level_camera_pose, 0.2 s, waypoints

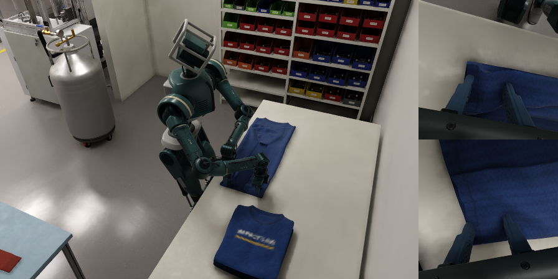R 217 1339 1226, -1 100 -1, 41 1 91, 44. L 57 1337 1305, -1 100 0, 41 0 91, 44. Base. Camera 2156, -2 63 78, 100 3 0
R554835556499600499541501591044 L514834576499600500541500591044 B500500500

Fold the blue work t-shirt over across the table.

R554835557499600499540501591040 L514835576500600500541500591039
